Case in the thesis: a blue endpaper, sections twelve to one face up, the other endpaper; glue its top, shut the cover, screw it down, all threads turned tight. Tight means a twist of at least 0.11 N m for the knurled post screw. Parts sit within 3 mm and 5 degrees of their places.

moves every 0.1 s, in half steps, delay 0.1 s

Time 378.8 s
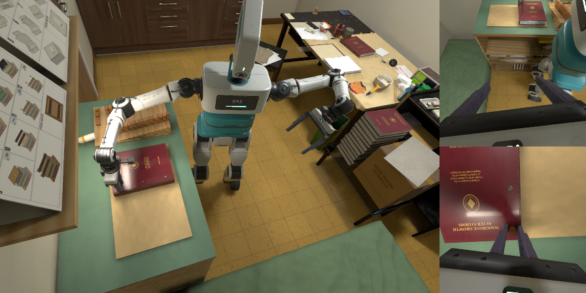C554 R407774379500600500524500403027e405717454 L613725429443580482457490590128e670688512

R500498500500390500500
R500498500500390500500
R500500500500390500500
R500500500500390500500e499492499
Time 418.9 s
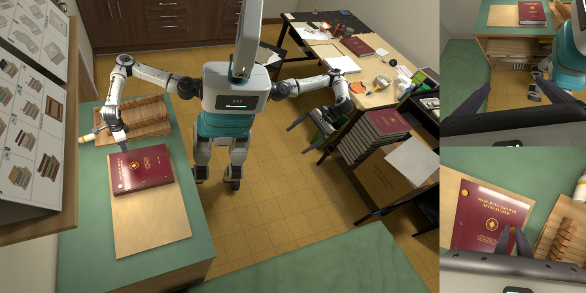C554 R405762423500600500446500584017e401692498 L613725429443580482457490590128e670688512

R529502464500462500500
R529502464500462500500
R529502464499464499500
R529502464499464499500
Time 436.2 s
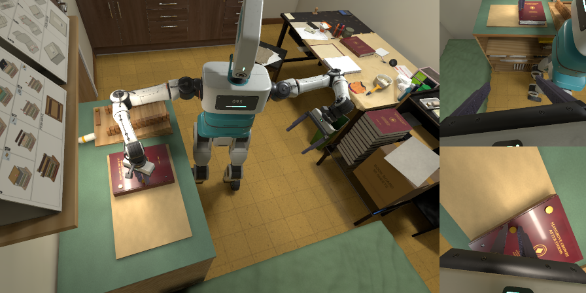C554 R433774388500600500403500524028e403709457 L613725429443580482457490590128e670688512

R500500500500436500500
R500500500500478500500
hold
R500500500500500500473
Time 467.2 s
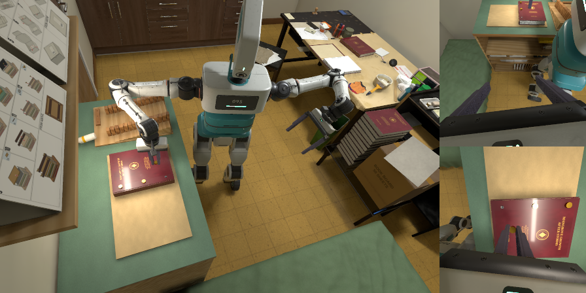C554 R446762407501600500402501481018e400702468 L613725429444580482457490590128e670688512

R536508469499462499500
R536510469497462500500
R536508469499464501500
R531506474500470500500e517500457
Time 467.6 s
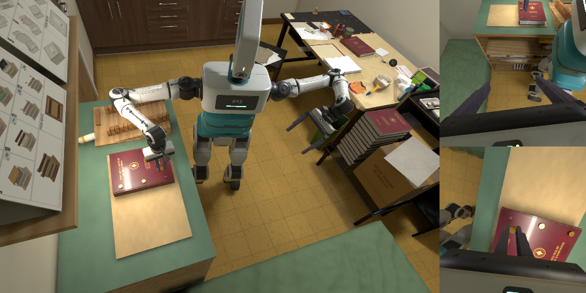C554 R455764400501600499412500453018e403705457 L613725429444580482457490590128e670688512

R521506481500478500500e511500474
R510502490499488499500e507502487
hold
R500500500500500500500
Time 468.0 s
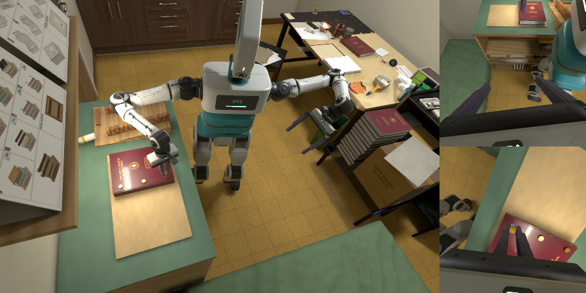C554 R458765397501600500419501441018e405706450 L613725429443580482457490590128e670688512

hold
R500502500
R500516500
R500530503
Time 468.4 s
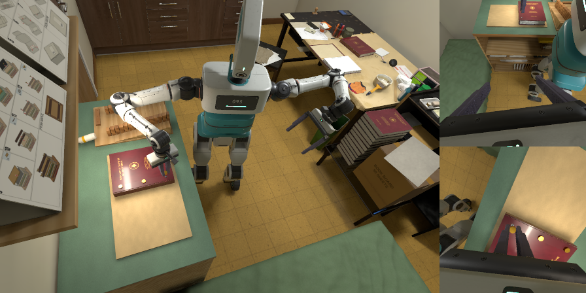C554 R458765396501600500419500441018e405706450 L613725429443580482457490590128e670688512

R500536503501502501500
R500532503
R501526501
R500518500
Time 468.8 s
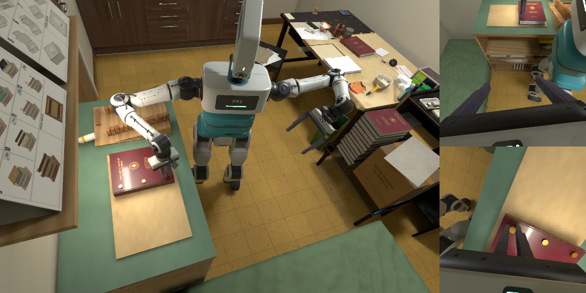C554 R459772397500600501418500442018e406707450 L613725429443580482457490590128e670688512

hold
hold
R501504501500546500500
R501504501500592500500
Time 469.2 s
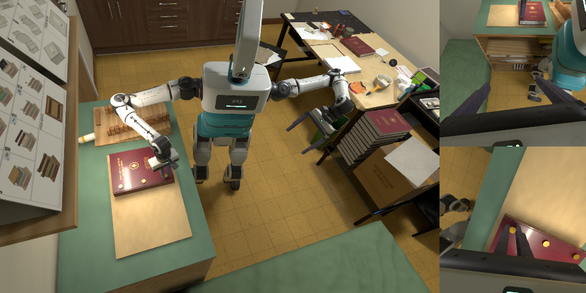C554 R458774397500600500416500446018e406708450 L613725429443580482457490590128e670688512

R501504501500610500500
R501504501500610500500
R501504501500610500500e499498501
R501504501500612500500
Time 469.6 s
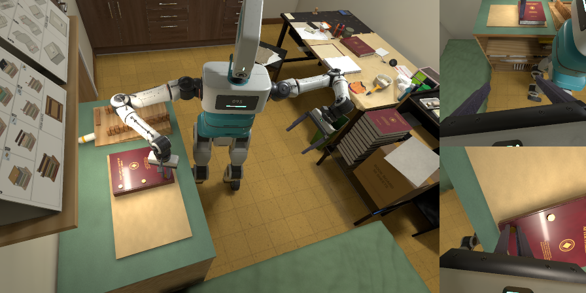C554 R458774397500600500403500523018e405708450 L613725429443580482457490590128e670688512

R501504501500612500500
R501504501500612500500
R501504501501610499500
R501504501501610499500
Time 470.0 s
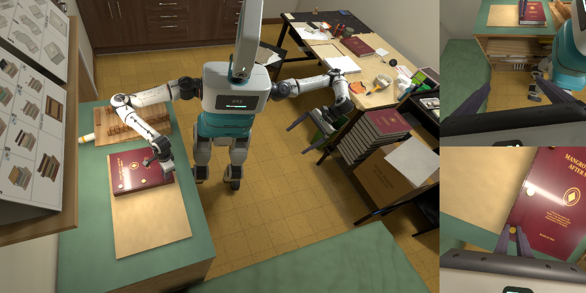C554 R458774397500600500452500588018e405708450 L613725429443580482457490590128e670688512

R501504501500612500500e497496503
R501502501500612500500
R501502501500612500500
R501502501500612500500
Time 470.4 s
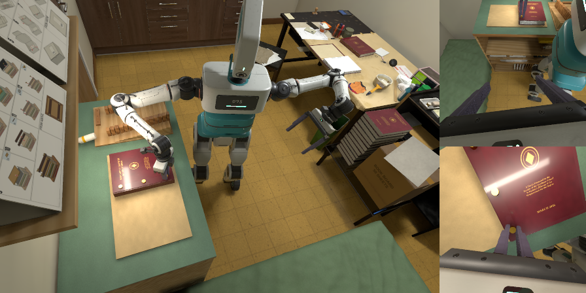C554 R458774397500600500533500594018e405708451 L613725429443580482457490590128e670688512

R501502501499610499500
R501502501499610499500
R501502501500612500500e500494497
R501502501501612499500
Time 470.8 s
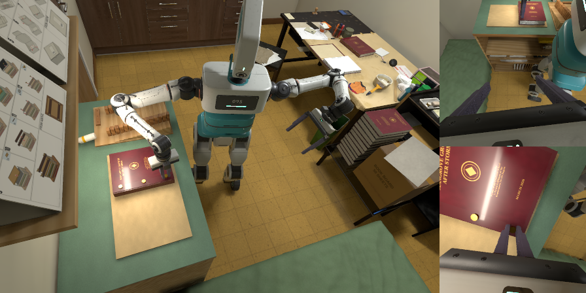C554 R458774397500600499592501539018e405709451 L613725429443580482457490590128e670688512

R501502501501610499500
R501502501500610500500
R500502500500612500500
R500502500501612499500
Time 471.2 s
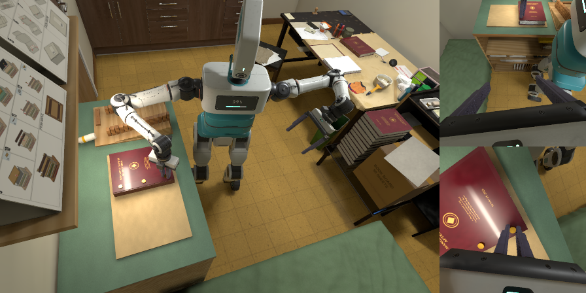C554 R458774397499600499591500459018e405708450 L613725429443580482457490590128e670689512

R500502500499610499500
R500502500499610499500
R500502500500612500500
R500502500500612500500e500498500
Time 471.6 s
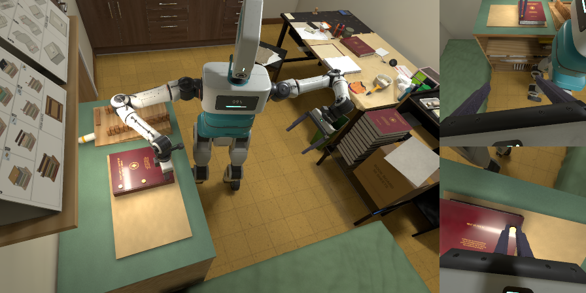C554 R458774397499600500531500405018e405709450 L613725429443580482457490590128e670689512

R500502500500610500500
R500502500500602500500
R500502500500564500500
R500502500500524500500
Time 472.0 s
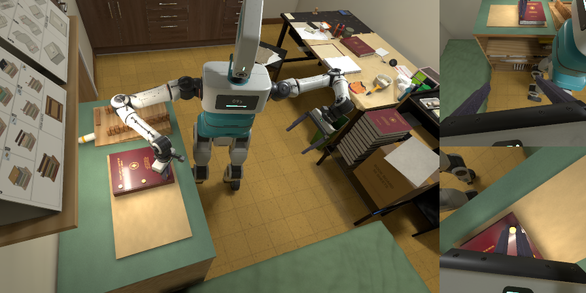C554 R458774397499600500456500410018e406709450 L613725429443580482457490590128e670688512

hold
hold
R500502500500498500510
hold
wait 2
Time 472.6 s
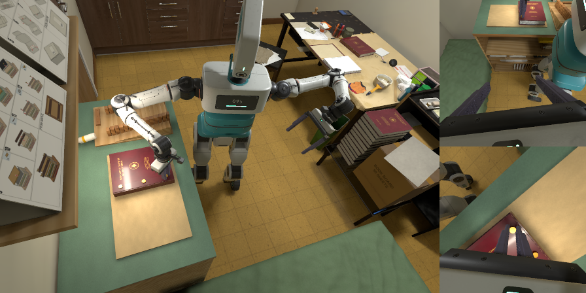C554 R458774397499600500451500413018e406709450 L613725429443580482457490590128e670688512

hold
hold
R500500500500492500500
R500500500500454500500
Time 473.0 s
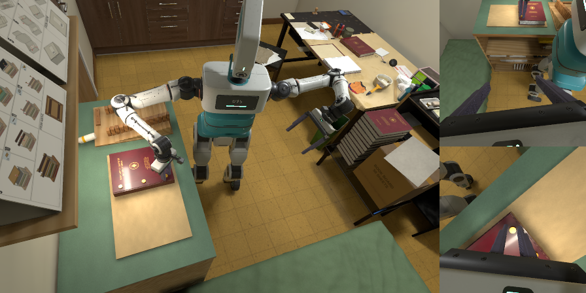C554 R458774397499600500452500412028e406709450 L613725429443580482457490590128e670688512

R500500500500412500500
R500498500500394500500
R500498500500390500500e497494503
R500500500500390500500
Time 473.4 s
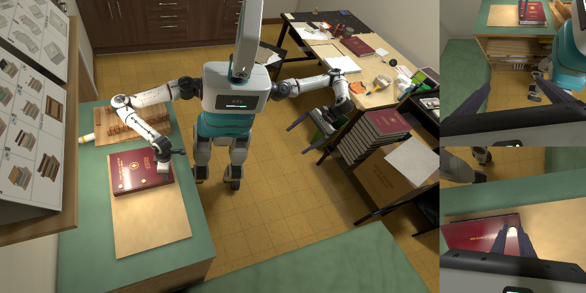C554 R458774397499600500515500401028e406709450 L613725429443580482457490590128e670688512

R501500499500390500500
R500500500500390500500
R500500500500390500500
R500500500500390500500
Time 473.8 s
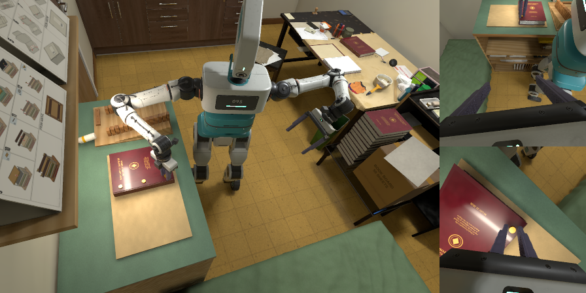C554 R458774397500600499583500444028e405709451 L613725429443580482457490590128e670688512

R500500500501390501500e500494497
R500500500501390501500
R501498499500390500500
R501498501500390500500
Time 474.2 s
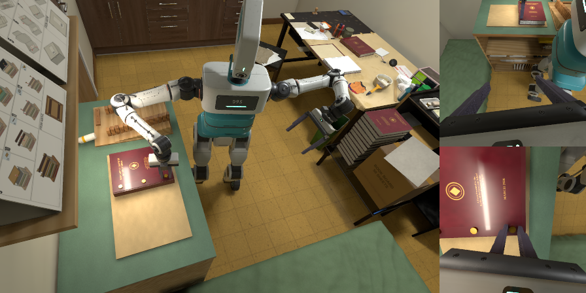C554 R459774397500600500597500524028e405708450 L613725429443580482457490590128e670688512

R500500500500390500500
R500500500500390500500
R500500500500390500500
R500500500500390500500e499496501
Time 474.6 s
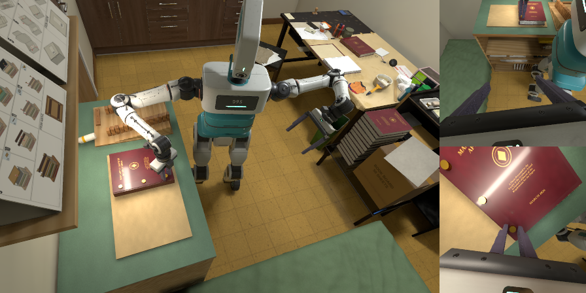C554 R459774397501600500547500588028e405709450 L613725429443580482457490590128e670688512

R500500500500390500500
R500500500500390500500
R500500500500390500500
R500500500500390500500
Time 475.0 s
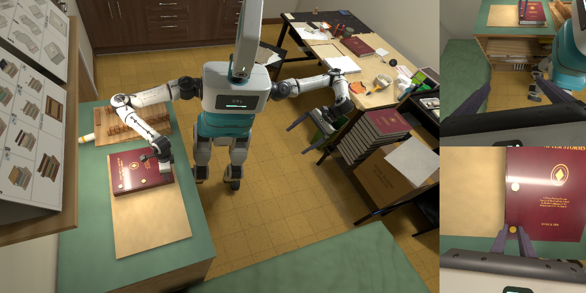C554 R459774397501600501467500594028e406708450 L613725429443580482457490590128e670688512

R500500500500390500500
R500500500499390499500e499494501
R500500500499390499500
R500500500500390500500
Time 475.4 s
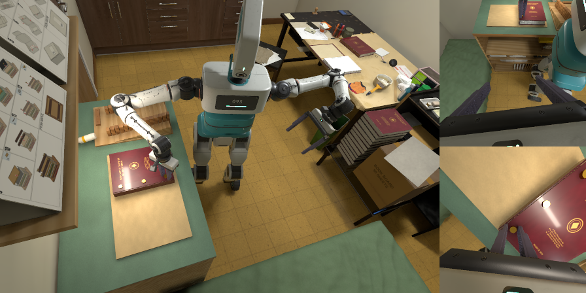C554 R459774397501600500408500539028e406708450 L613725429443580482457490590128e670688512

R500500500500390500500
R500500500500390500500
R500500500500398500500
R500500500500436500500
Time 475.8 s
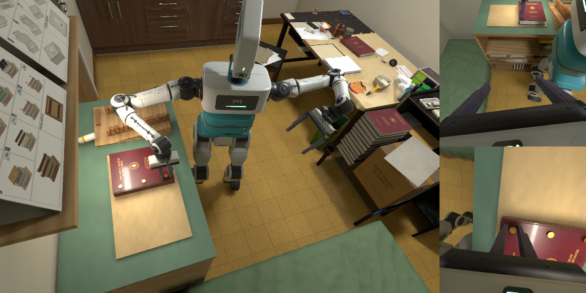C554 R459774397500600501409500458028e406708450 L613725429443580482457490590128e670688512

hold
hold
R500500500500500500473
hold
hold
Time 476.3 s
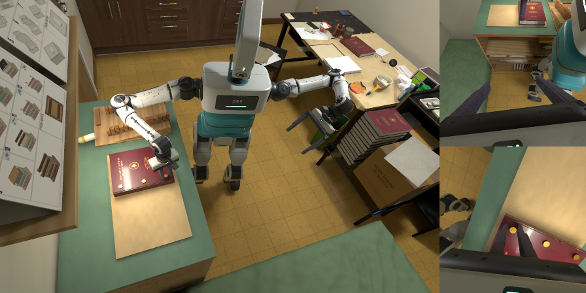C554 R459774397500600501419500442028e406708450 L613725429443580482457490590128e670688512

hold
hold
hold
R501500501500508500500
R501500501500546500500e497494503
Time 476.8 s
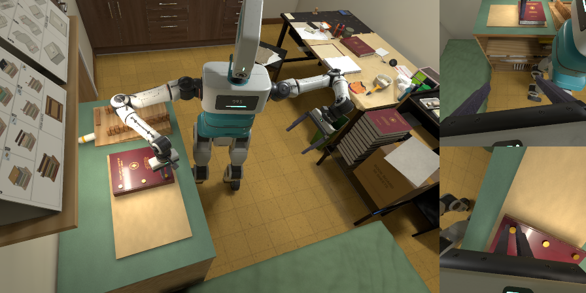C554 R458774397500600501418500442018e406708450 L613725429443580482457490590128e670688512

R501498501500588500500
R501498501500608500500
R501496501500610500500
R501496501500610500500
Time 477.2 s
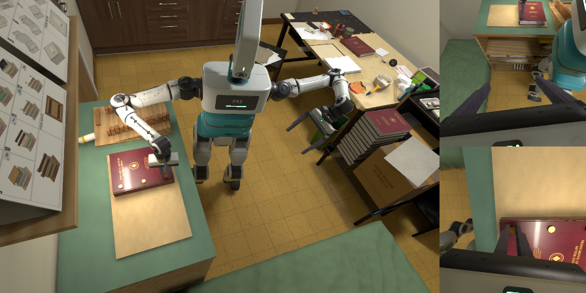C554 R458774397500600501400500493018e406708450 L613725429443580482457490590128e670688512

R501496501500612500500
R503496500500612500500
R503496500500612500500e499496501
R503496500500612500500
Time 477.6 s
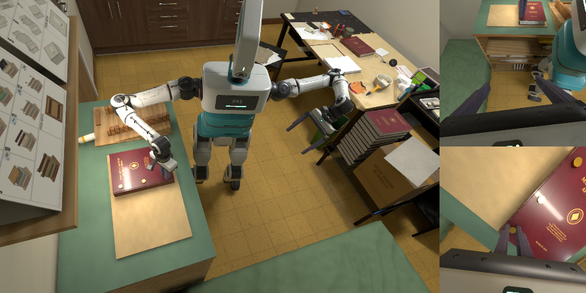C554 R458774397500600501427500569018e406709450 L613725429444580482457490590128e670688512

R503496500500610500500
R503496500500610500500
R503496500500612500500
R503496500500612500500e500494497
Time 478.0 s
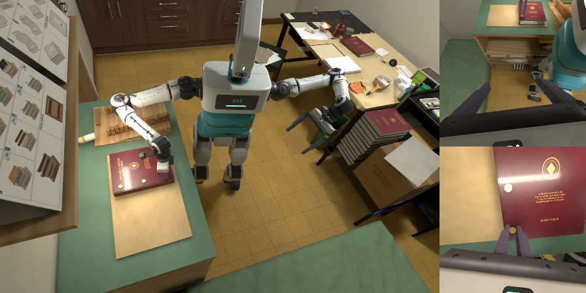C554 R458774397500600500502500600018e405708451 L613725429443580482457490590128e670687512

R504496499500612500500
R504496499500612500500
R504496499499610499500
R504496499497610500500
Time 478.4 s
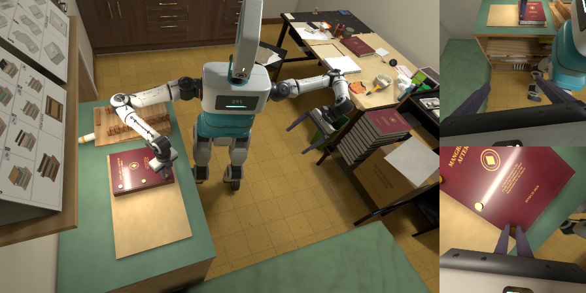C554 R458774397500600500576500566018e405708450 L613725429444580482457490590128e670689512

R503496497500612500500
R501496499499612499500
R501496499499612499500
R501496499500610500500e500492497
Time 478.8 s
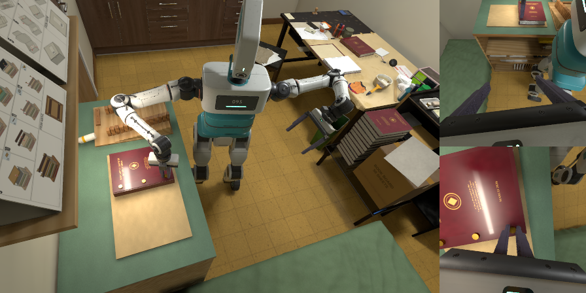C554 R458774397500600500599500488018e405709450 L613725429443580482457490590128e670689512

R501496499500610500500
R501496499500610500500
R501496499499610501500
R501496499499610501500
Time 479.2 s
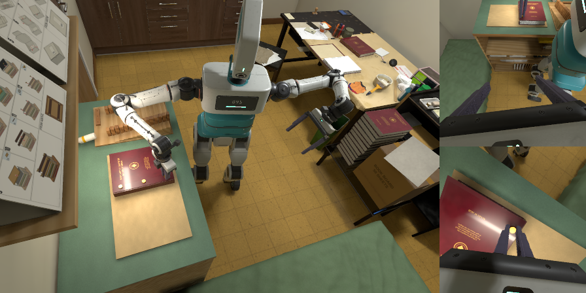C554 R459774397500600500558500419018e406708450 L613725429443580482457490590128e670689512

R501496499500610500500
R500496500499610499500
R500496500499602499500
R500496500500564500500
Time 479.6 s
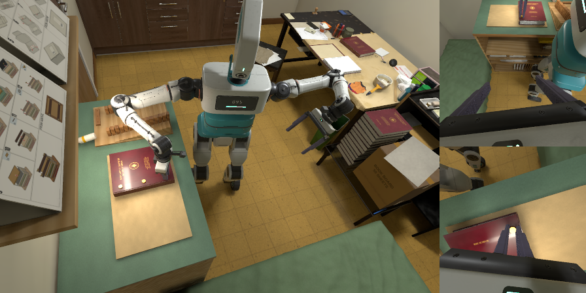C554 R459774397500600500479500402018e406709450 L613725429443580482457490590128e670689512

R500496500500524500500
hold
hold
R500496500500500500510
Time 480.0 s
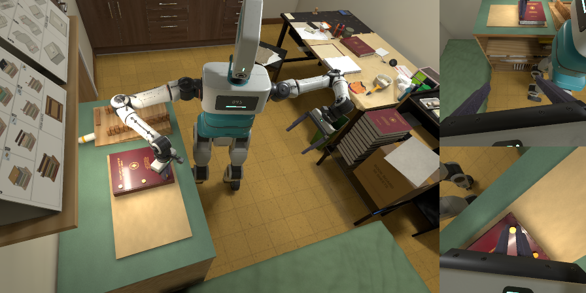C554 R459774397500600500452500413018e406709450 L613725429443580482457490590128e670689512

hold
hold
hold
R500500503500492500500
R501502501500452500500
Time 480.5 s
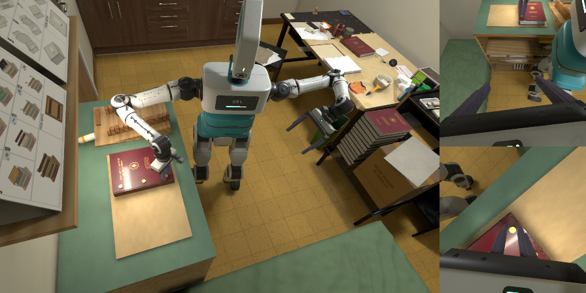C554 R459773397500600500452500412028e406709450 L613725429443580482457490590128e670689512

R500502500500412500500
R500502500501394501500e501494496
R500502500500390500500
R500500500500390500500
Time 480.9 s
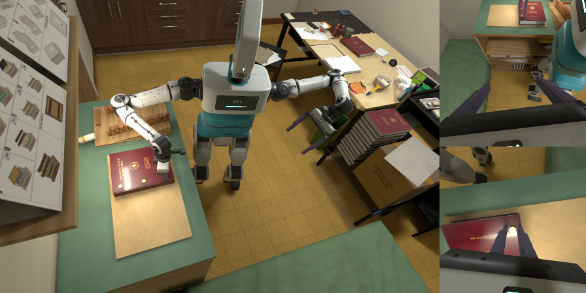C554 R459774397500600500515500401028e406709450 L613725429443580482457490590128e670689512

R499500501500390500500
R500500500500390500500
R500502500500390500500
R500502500500390500500
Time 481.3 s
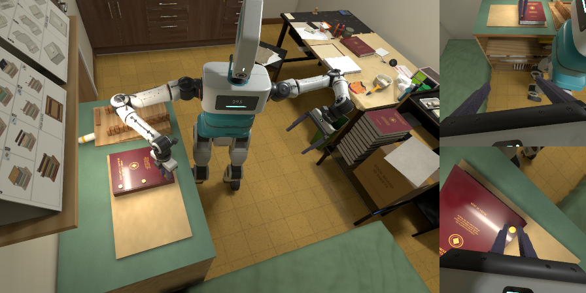C554 R459774397500600500583500445028e405709450 L613725429443580482457490590128e670689512

R500500500500390500500
R500500500500390500500e499496501
R500500500500390500500
R500500500499390501500
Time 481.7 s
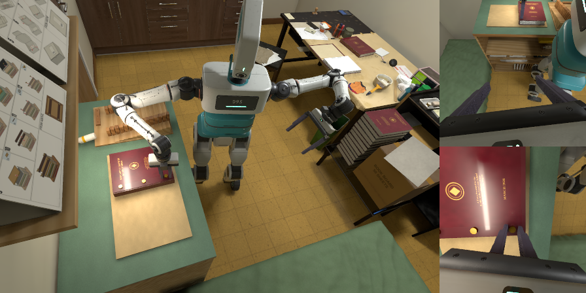C554 R459774397501600500597500524028e405709451 L613725429443580482457490590128e670689512

R500502500499390501500
R500500500500390500500
R500500500500390500500e500496500
R500500500500390500500
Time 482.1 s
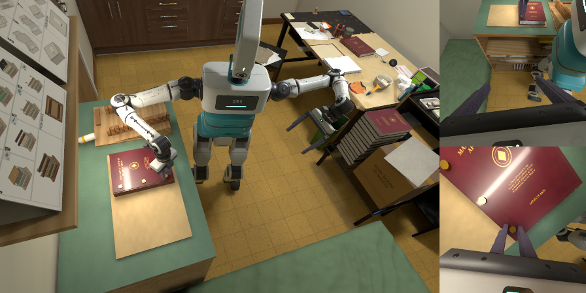C554 R459774397501600500547500588028e405709451 L613725429443580482457490590128e670688512

R500500500500390500500
R500500500500390500500
R500500500499390501500
R500500500499390501500e499492499
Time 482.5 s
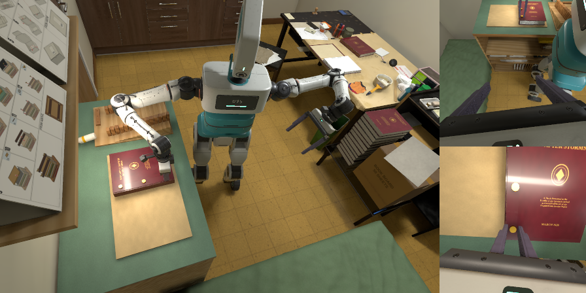C554 R459774397501600500466500594028e405709450 L613725429443580482457490590128e670688512

R500500500500390500500
R500498500500390500500
R500500500500390500500
R500500500500390500500
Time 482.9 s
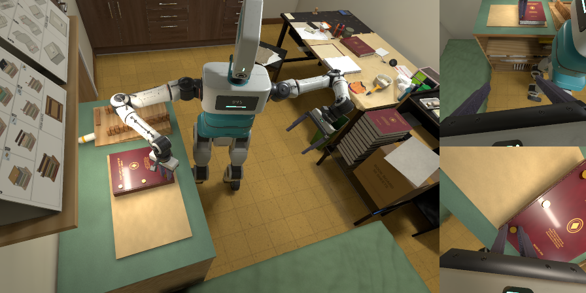C554 R459774397500600500408500538028e405708450 L613725429443580482457490590128e670689512

R500500500500390500500
R500500500500390500500
R500500500500398500500
R500500500500438500500
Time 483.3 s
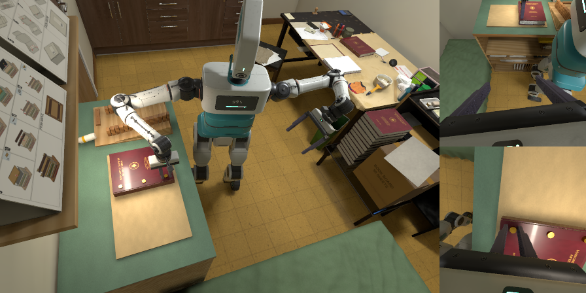C554 R459774397500600500409500458028e406708450 L613725429443580482457490590128e670689512

R500500500500478500500
hold
R500500500500500500473
hold
hold
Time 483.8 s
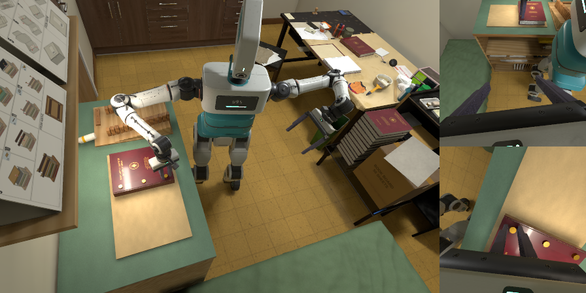C554 R459774397500600500419500442028e406708450 L613725429443580482457490590128e670689512

hold
hold
hold
R501500501500508500500
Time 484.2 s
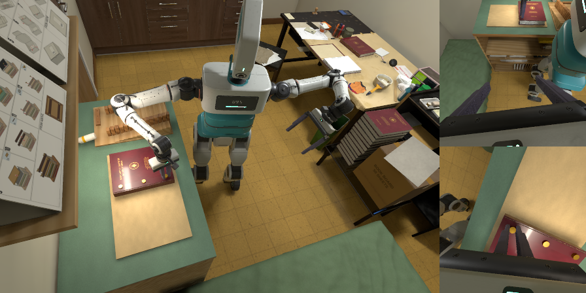C554 R458774397500600500419500442017e406708450 L613725429443580482457490590128e670689512

R501500501500546500500
R501498501500588500500e499496501
R501498501500608500500
R501496501500610500500
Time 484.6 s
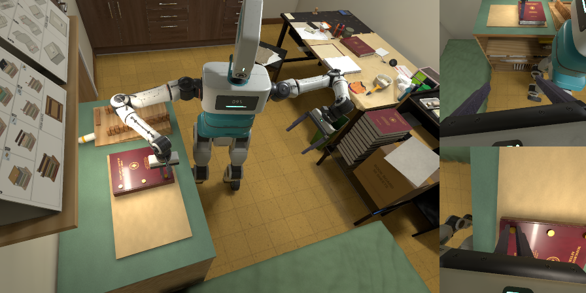C554 R458774397500600500402500483017e406708450 L613725429443580482457490590128e670689512

R501496501500610500500
R501496501500612500500
R503496500500612500500e497496503
R503496500499610499500
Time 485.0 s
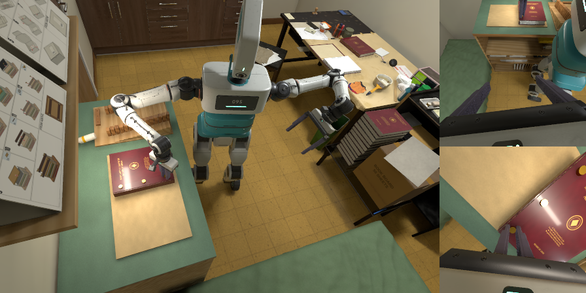C554 R458774397500600500421500561017e406709450 L613725429443580482457490590128e670688512

R503496500499610499500
R503496500500612500500
R503496500500612500500
R503496500499612499500
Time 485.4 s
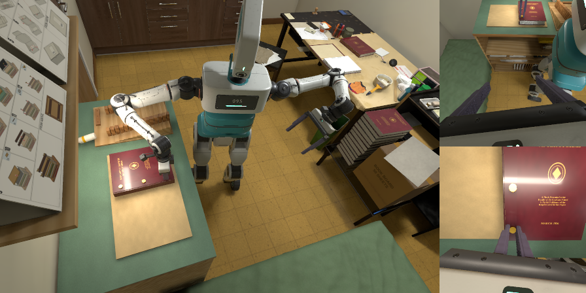C554 R458774397500600500492500600017e405708450 L613725429443580482457490590128e670687512

R503496500499612499500e499496501
R504496499499610499500
R504496499500610500500
R504496499499612499500
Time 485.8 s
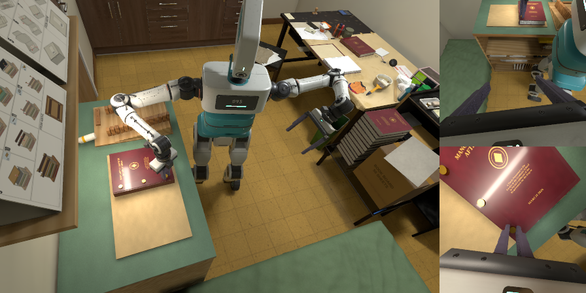C554 R458774397500600500568500573018e405708451 L613725429444580482457490590128e670688512

R503496497499612499500
R503496497499610499500e499496501
R501496499499610499500
R501496499500612500500
